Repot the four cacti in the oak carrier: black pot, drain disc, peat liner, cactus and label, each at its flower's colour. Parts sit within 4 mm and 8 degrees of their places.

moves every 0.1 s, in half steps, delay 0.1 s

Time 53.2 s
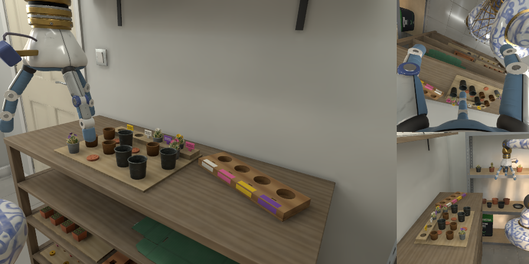C519 R443533354500600500422500563142t500418647i571541647m429541647e363476341

hold
R500496500
R500484500e500484500
R500468500e500466500
R500454500e500456500
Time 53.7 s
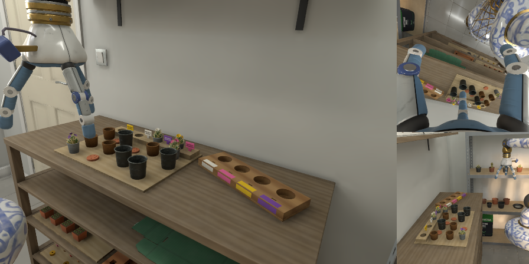C519 R443530354500600500422500563142t500418647i571541647m429541647e363473341

R500444500e500456500
R500450500e500456500
R500456500e500456500
R500456500e500456500
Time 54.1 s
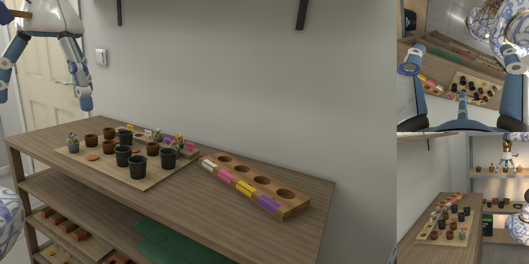C519 R443519354500600500422500563142t500418647i571541647m429541647e363464341

R500456500e500456500
R500458500e500456500
R500458500e500456500
R500462500e500456500
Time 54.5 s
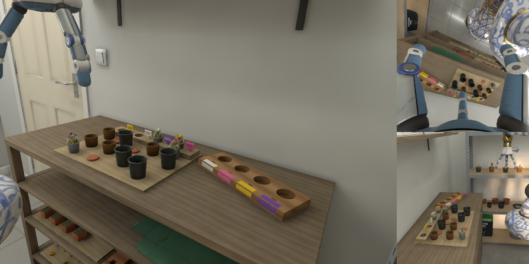C519 R443510354500600500422500563142t500418647i571541647m429541647e363454341

R500476500e500464500
hold
hold
hold
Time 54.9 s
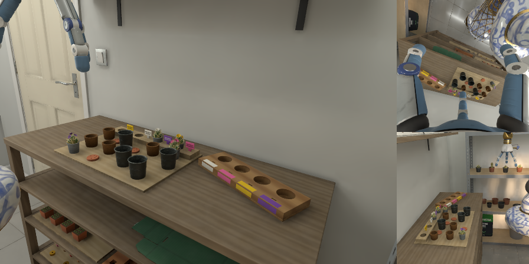C519 R443507354500600500422500563142t500418647i571541647m429541647e363450341

hold
hold
B501499501
B507494503
B517487506
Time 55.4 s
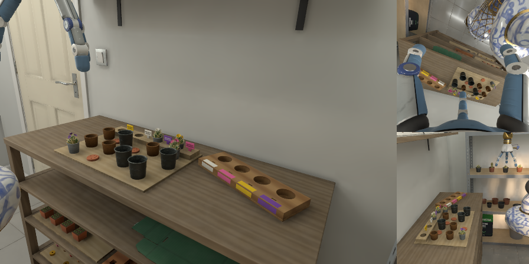C519 R444507355501600500422500563142t500418647i571541647m429541647e364450341

B527479510
B535472513
B541467516
B544464517
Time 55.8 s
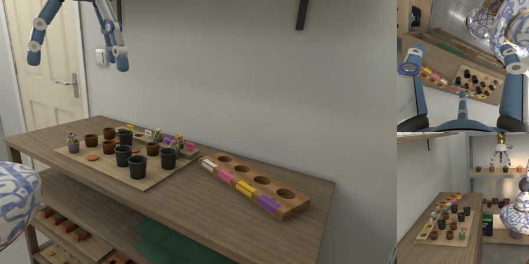C519 R461507362501600501420500560142t500418647i571541647m429541647e381450345

B545464518
B545465517
B541468516
B535472513
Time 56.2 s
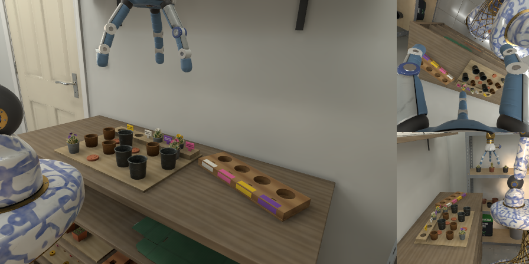C519 R483507373500600500417500556142t500418647i571541647m429541647e404450351

B527478510
B518485507
B508493504
hold
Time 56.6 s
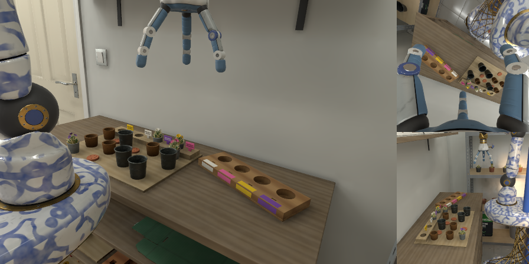C519 R493507378500600500416500554142t500418647i571541647m429541647e414450355

hold
hold
hold
hold
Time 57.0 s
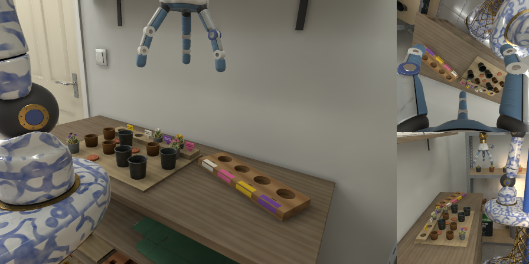C519 R492507377500600500416500554142t500418647i571541647m429541647e414450355

hold
R494510509500502500500t500505500i496498500m504498500
R487522521500504500500t500510500i491495500m509495500
R480538534500508500500t500512500i490494500m510494500
R472548546500510500500t500510500i491495500m509495500
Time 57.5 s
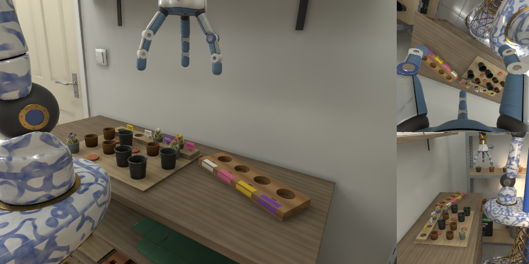C519 R491510380500600500417500555133t500425647i564537647m436537647e413450354

R466560557500514500500t500507500i491495500m509495500
R460568562500518500500t500505500i491495500m509495500
R461572564500522500500t500505500i491495500m509495500
R461570566502524500500t500506500i491495500m509495500
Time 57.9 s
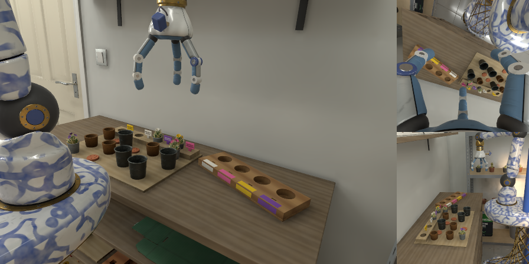C519 R483523392500600500424500565110t500435647i554531647m446531647e412450354

R459572566502524500500t500507500i491494500m509494500
R461572564502524500500t500508500i491494500m509494500
R461572564502526500500t500508500i490494500m510494500
R461572564502526500500t500508500i496498500m504498500
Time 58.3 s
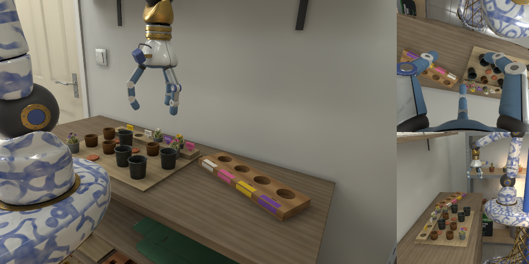C519 R475539406500600500437501577088t500443647i543525647m457525647e415449359

R461574564500524500500t500508500i496498500m504498500
R463574564500524500500t500508500
R463576564502522502500t500501499i496498499m504498499
R462576562502520502500t500510498i484491496m516491496
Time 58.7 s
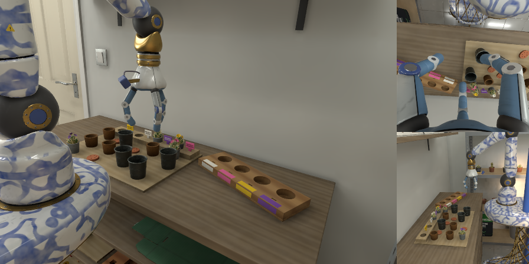C519 R466555419500600499452501588075t500453647i539522647m461522647e422449370

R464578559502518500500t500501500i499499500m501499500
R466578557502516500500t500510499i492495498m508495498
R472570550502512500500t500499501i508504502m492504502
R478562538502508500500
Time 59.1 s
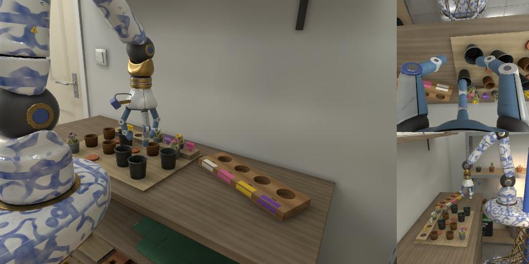C519 R459572432500600499464501593059t500459646i531518645m469518645e429452385

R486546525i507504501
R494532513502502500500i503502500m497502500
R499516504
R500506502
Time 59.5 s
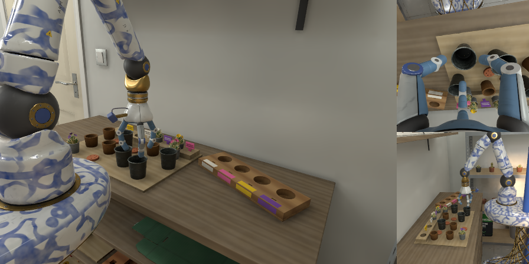C519 R456581436500600499466501594070t500457647i538521647m462521647e432454392

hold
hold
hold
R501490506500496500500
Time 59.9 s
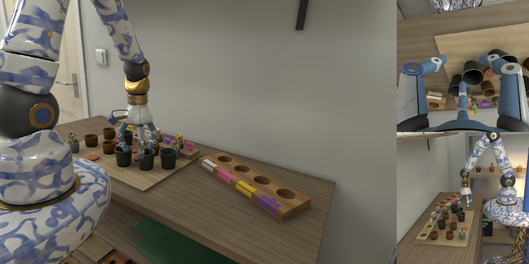C519 R456581436500600500466500594071t500457647i538521647m462521647e432454392

R501484514500490500500
R500492524500484500500
R501506528500480500500
R502516520500484500500
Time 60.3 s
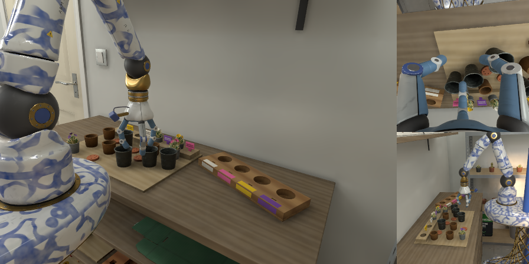C519 R456579440500600500459500591071t500457647i538521647m462521647e433455393

R499518508
R500512502
R500506502
hold
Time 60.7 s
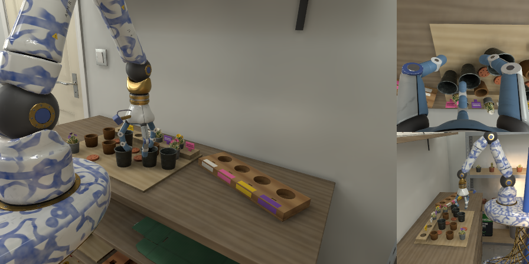C519 R456582442500600500454500589071t500457647i538521647m462521647e434456396

hold
hold
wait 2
R504492511500504500500
R506484523500512500500
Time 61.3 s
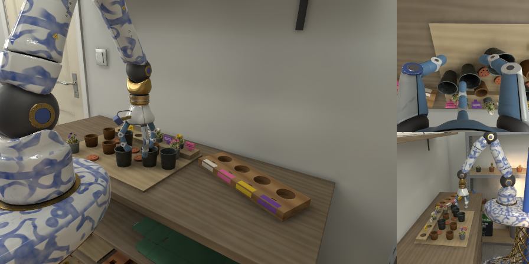C519 R456582442500600500454500589071t500457647i538521647m462521647e434456396

R508486535500524500500
R512494543500532500500
R512500547502534500500
R512506545502534500500
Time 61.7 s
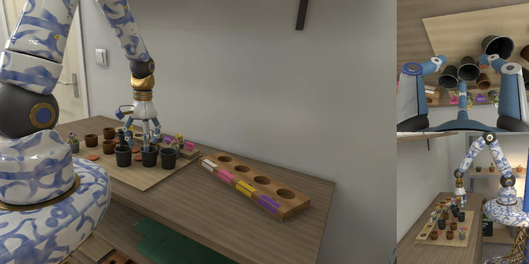C519 R458580450500600500471500596071t500457647i538522647m462521647e435458401

R510510535500524500500
R506514523500514500500
R502510512
R501504504
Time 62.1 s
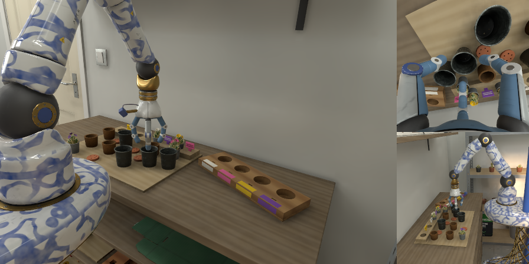C519 R460583457500600500487500599071t500457647i538522647m462521647e436461406

hold
hold
R500500500
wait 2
R500510500500504500500
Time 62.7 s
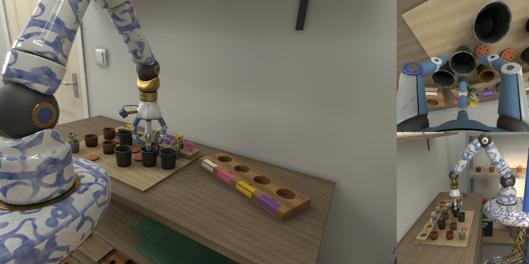C519 R460583457500600500487500599071t500457647i538522647m462521647e436461406

R498520500500506500500
R498526500500506500500
R500524500
R500520500
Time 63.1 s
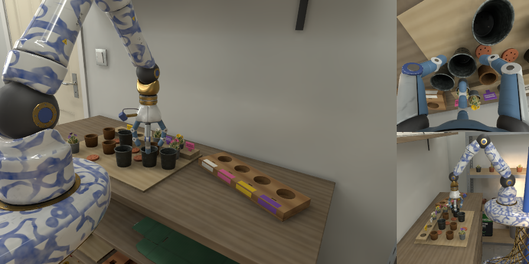C519 R460587457500600500490500600071t500457647i538522647m462521647e437463409

R500516500
R500510498
hold
R500500500
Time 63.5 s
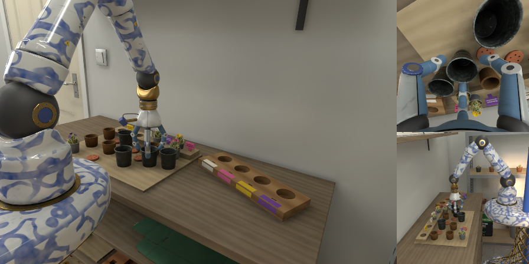C519 R460590457500600500490500600071t500457647i538522647m462521647e438464410

Rt500503500i497499500m503499500
Rt500505500i496498500m505498500
Rt500505500i496498500
Rt500505500i496497500m504497500
Rt500506500i496497500m504497500
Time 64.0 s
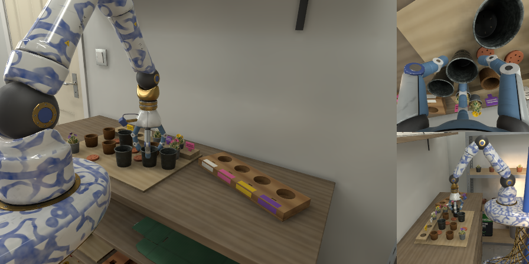C519 R460590457500600500490500600062t500461647i534520647m466520647e438464410

Rt500506500i496497500m504497500
Rt500501500i495498500m501500500
Ri495498500
Rt500504499i497498499m504497499
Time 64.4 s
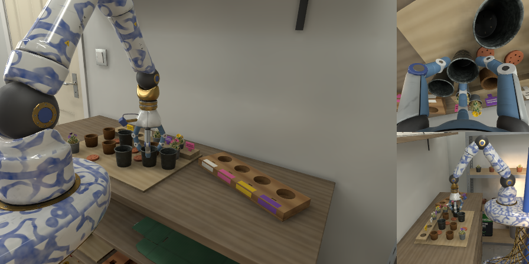C519 R460590457500600500490500600056t500464647i530517647m467519647e438464410

Rt500509498i494496498m509494498
hold
hold
Ri494496498
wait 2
R500484500
R500464500
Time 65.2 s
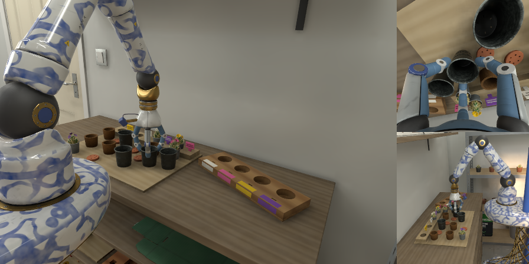C519 R460590457500600500490500600054t500466647i530517646m469519647e438463410

R504440497
R509426494
R525430489
R542446482500498500500
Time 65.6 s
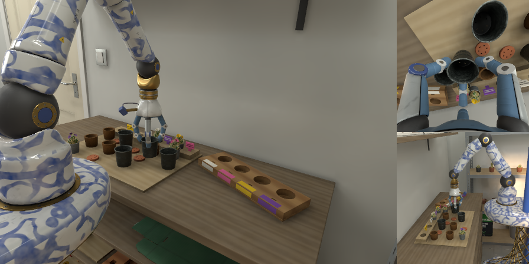C519 R461577456500600500490500600054t500466647i530517646m469519647e435458401

R562470474
R579488467500496500500
R594498461498494500500
R600500458498494500500
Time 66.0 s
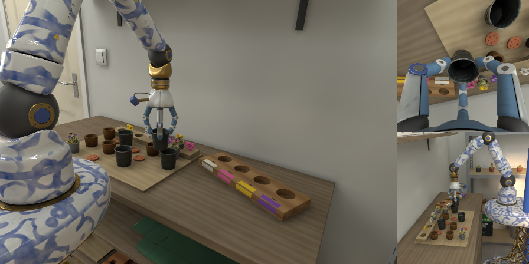C519 R475571450500600501488499599054t500466647i530517646m469519647e440458398

R602500457500494500500
R602500457500494498500
R602500455500494498500
R600500458500492498500
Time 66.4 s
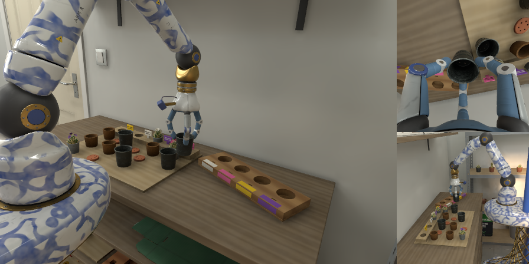C519 R497571441499600500483500599054t500466647i530517646m469519647e450461397

R600500458500492500500
R602500457500492500500i494497498m507494497
R602500457500492498500
R602500455500492498500
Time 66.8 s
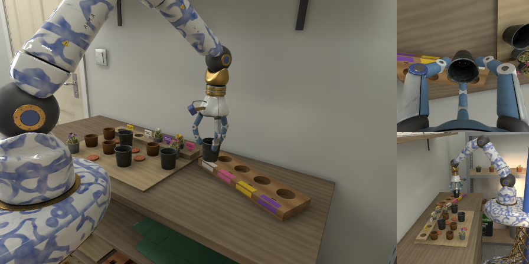C519 R519571432499600500477500597054t500466647i530517646m469518647e461467396

R602502457500492498500
R602504457500492498500
R602506457500494498500
R602508457500494498500
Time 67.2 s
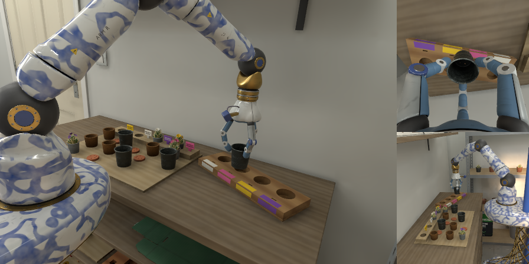C519 R540572423499600500471500596054t500466647i530517646m468518646e475476393

R602512457500494498500
R598518460
R585526464502496498500
R568532471
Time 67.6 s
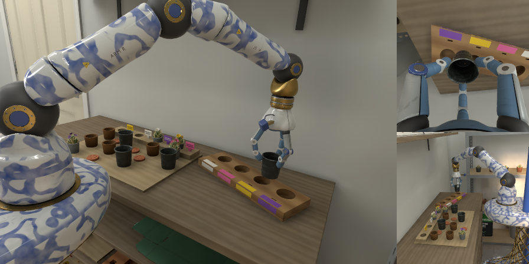C519 R561575414499600500468500595054t500466647i530517646m468518646e488492390

R544532484500498498500
R521528494
R508516499
R502506500
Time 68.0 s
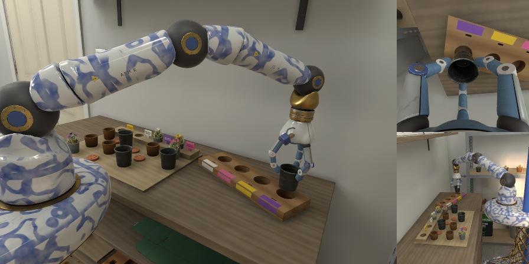C519 R569581410500600500467500594054t500466647i530517646m468518646e493501389

hold
R500500500
R500500500
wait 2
R496510501i495496499m507495499
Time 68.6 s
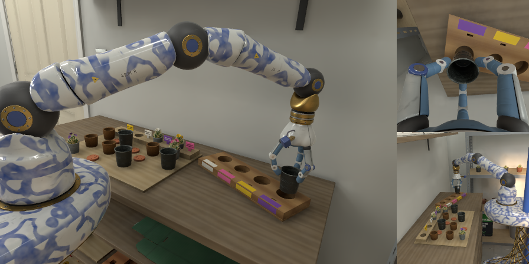C519 R570582410500600500467500594054t500466647i530517646m468518646e493500389

R492520499
R494530499
R498532500
R500530500
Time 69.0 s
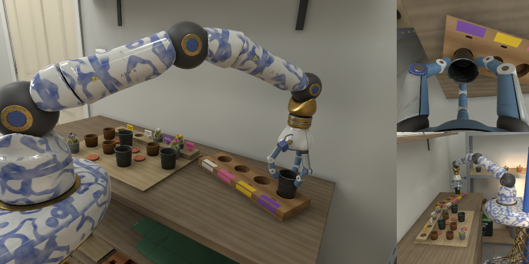C519 R569587410500600500467500594054t500466647i530517646m469518647e493501389

R500520500t500505499i496497499m506496499
R498510500t500502500i499499500m502499500
Rt500499500i501500500m499500500
R500500500t500499500i501501500m499500500
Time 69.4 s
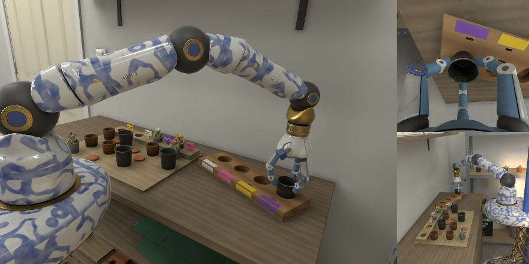C519 R569590410500600500467500594055t500465647i530517647m468519647e494502390

Rt500498500i502501500m498501500
Rt500498500i502501500m498501500
Rt500494500i504503500m496502500
Ri503502500
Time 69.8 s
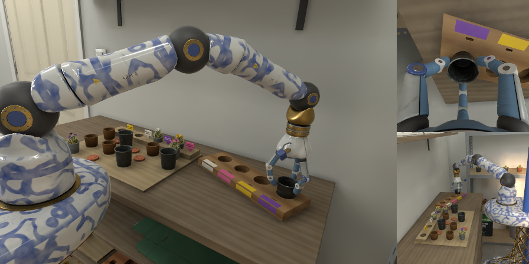C519 R569590410500600500467500594061t500462647i533519647m466520647e494502390

Rt500497500m499500500
hold
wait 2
R500484500
R494468503t500498500i502501500m499501500
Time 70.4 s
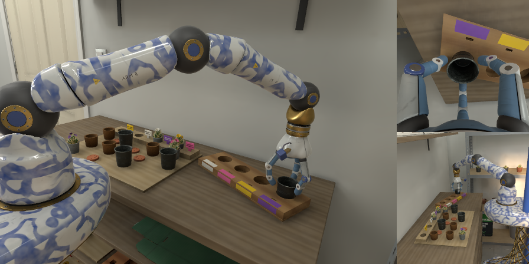C519 R569589410500600500467500594066t500459647i535520647m464520647e494502390

R475462509t500498499i503502500m498501499
R452468515t500498499e464438513
R427474523e450424517
R408478531e440420517
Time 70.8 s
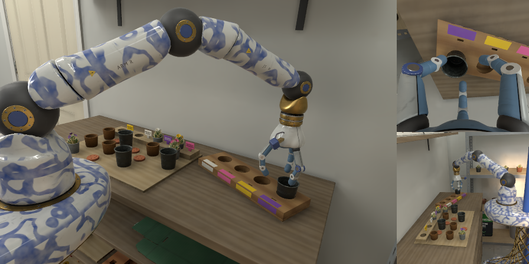C519 R560583414501600500467500594070t500457646i537522647m463521646e487490392

R397484535e435422514
R393490536500500502500e435432512
R393494536
R391496538
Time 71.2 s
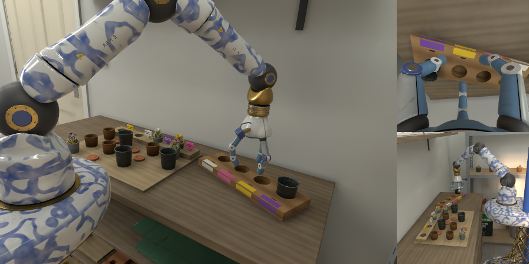C519 R537580421501600500467500594071t500457646i538522647m463521646e473475394

R391498538
R391498536
R393498536
R393500538
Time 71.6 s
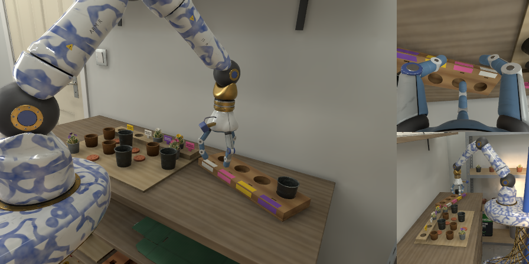C519 R514580429501600500467500594071t500457646i538522647m463521646e460466396

R393500538
R395500535
R395500535
R393500538
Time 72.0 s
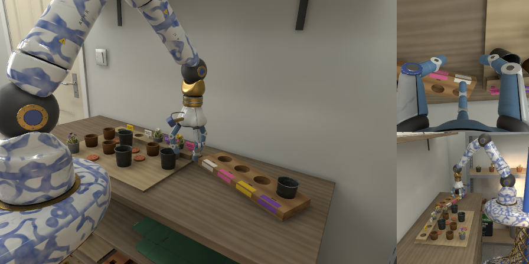C519 R492580437500600500467500594071t500457646i538522647m463521646e448460397

R393500538
R393500538
R395500535
R395500537
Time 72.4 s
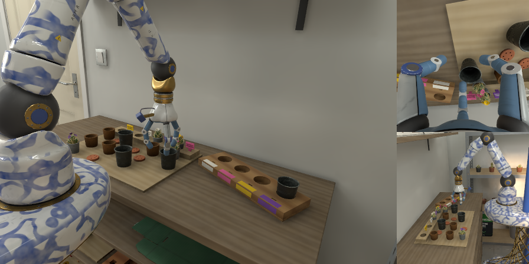C519 R469580445500600499467501594071t500457646i538522647m463521646e438458398

R395502537502500500500
R395504535
R404504532
R420506529
